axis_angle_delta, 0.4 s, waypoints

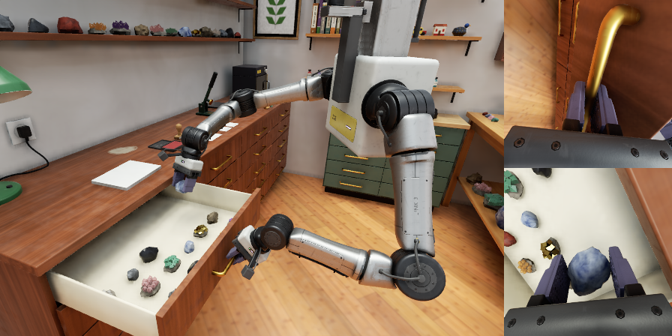R 624 -30 152, 28 27 -92, 68 -73 0, 51. L 452 223 50, 64 -32 -70, 63 -31 71, 12. Base. Camera 480 883 631, -10 -91 -41, -99 10 2

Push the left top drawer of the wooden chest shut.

right position: 1.0 2.3 -8.3; rotation: -0.01 0.01 1.00 11.1; gripper: 4.1
left position: -0.4 0.2 -0.1; rotation: 0.41 0.57 -0.71 0.5; gripper: 0.0
base: 0.0 0.0 0.0
